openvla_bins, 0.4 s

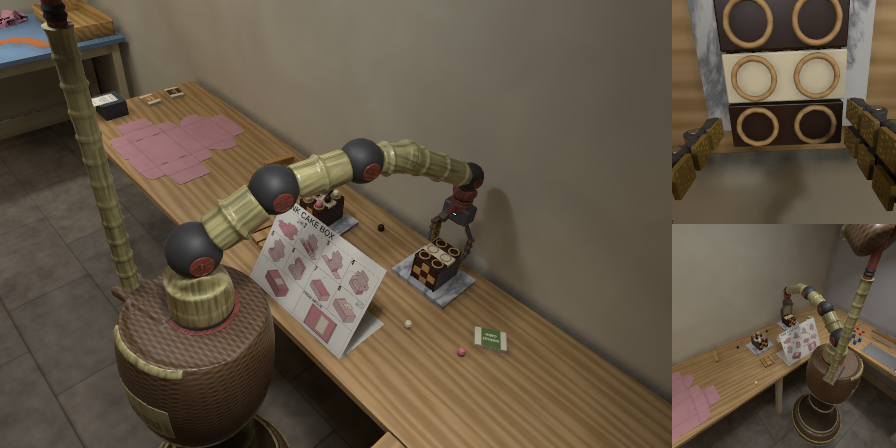R 368 72 1644, -8 76 65, -68 -51 52, 109. Base. Camera 1222, 7 -76 -65

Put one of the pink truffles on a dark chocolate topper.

127 151 72 128 128 128 170 128 128 128
